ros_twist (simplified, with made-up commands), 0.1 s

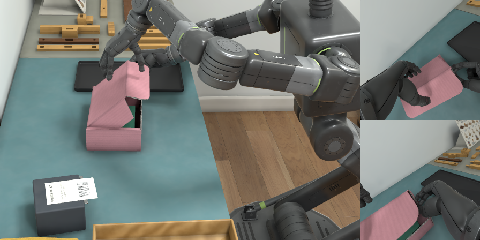R 562 -107 890, 66 46 -60, 57 -82 0, 6, tips 15 35 125, 25 59 127, 6 53 125, -10 41 59, -22 40 53. L 577 -4 973, -21 -2 -98, -98 8 21, 74, tips 15 -3 125, 21 -91 126, 4 -91 126, -13 -92 122, -27 -91 109. Base. Camera 611 1386 1722, -12 -83 -55, -99 10 5

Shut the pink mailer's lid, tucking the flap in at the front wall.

right_twist: {linear: {x: 0.000, y: -0.008, z: -0.001}, angular: {x: 0.00, y: 0.00, z: 0.00}}
right_gripper: {position: 0.000}
right_thumb: {thumb_x: 0.000, thumb_y: 0.000, thumb_z: 0.000}
right_index: {index_x: 0.000, index_y: 0.000, index_z: 0.000}
right_middle: {middle_x: 0.000, middle_y: 0.000, middle_z: 0.000}
right_ring: {ring_x: 0.000, ring_y: 0.000, ring_z: 0.000}
right_little: {little_x: 0.000, little_y: 0.000, little_z: 0.000}
left_twist: {linear: {x: 0.000, y: -0.030, z: -0.004}, angular: {x: 0.06, y: 0.03, z: -0.05}}
left_gripper: {position: 0.077}
left_thumb: {thumb_x: 0.000, thumb_y: 0.000, thumb_z: 0.000}
left_index: {index_x: 0.000, index_y: 0.000, index_z: 0.000}
left_middle: {middle_x: 0.000, middle_y: 0.000, middle_z: 0.000}
left_ring: {ring_x: 0.000, ring_y: 0.000, ring_z: 0.000}
left_little: {little_x: 0.000, little_y: 0.000, little_z: 0.000}
cmd_vel: {linear: {x: 0.000, y: 0.000}, angular: {z: 0.00}}
